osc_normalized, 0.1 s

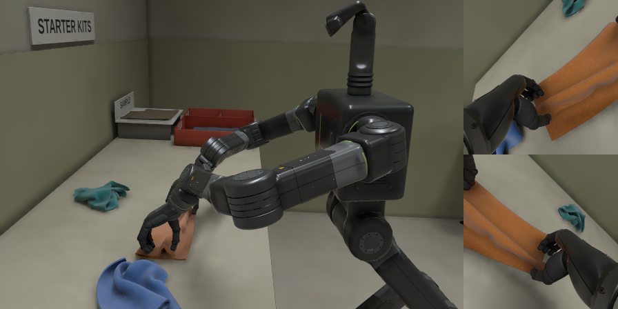R 475 -163 30, -6 1 -100, 99 -10 -6, 45, tips 15 17 124, 21 77 125, 4 77 125, -12 77 122, -27 79 109. L 520 61 29, -5 1 -100, -98 19 5, 45, tips 15 -17 124, 21 -77 126, 4 -77 125, -13 -77 122, -27 -79 109. Base. Camera 398 1085 602, -5 -96 -29, -100 4 4

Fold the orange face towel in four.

[-0.004, -0.001, 0.016, 0.000, 0.000, 0.000, 0.06, 0.000, 0.000, 0.000, 0.000, 0.000, 0.000, 0.000, 0.000, 0.000, 0.000, 0.000, 0.000, 0.000, 0.000, 0.000, -0.003, 0.000, 0.013, 0.000, 0.000, 0.000, 0.06, 0.000, 0.000, 0.000, 0.000, 0.000, 0.000, 0.000, 0.000, 0.000, 0.000, 0.000, 0.000, 0.000, 0.000, 0.000, 0.000, 0.000, 0.000]
